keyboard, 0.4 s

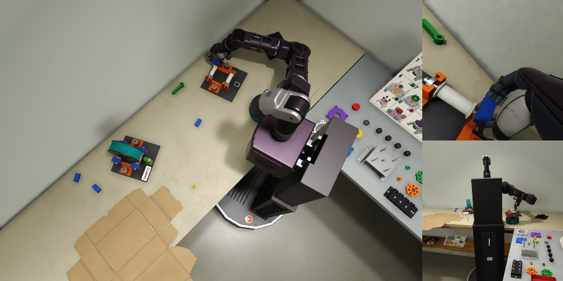R 15 1244 789, -1 98 -18, -88 7 46, 34, tips 13 15 104, 20 61 105, 5 61 105, -9 35 47, -18 35 43. Base. Camera 1305, -1 96 29, 100 1 0

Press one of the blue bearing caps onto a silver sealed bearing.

> d1 s3 x15
